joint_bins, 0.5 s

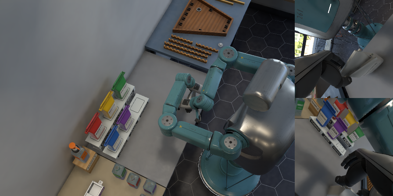R joints 100 -15 -93 95 56 -95 90, 385 153 209, 4 -13 -99, 96 29 0, 36, tips 15 22 124, 21 72 125, 4 73 125. L joints 87 21 -89 93 106 -66 -101, 433 -20 143, 35 -30 -89, 89 40 22, 23, tips 15 -26 124, 21 -65 125, 4 -62 125. Torso joints 313. Base. Camera 32 708 1641, 34 -30 -89, -74 -67 -6

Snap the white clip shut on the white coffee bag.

128 128 128 128 128 128 128 95 128 128 128 128 128 128 128 128 128 131 116 130 105 144 105 122 17 128 128 128 128 128 128 128 128 128 128 128 128 128
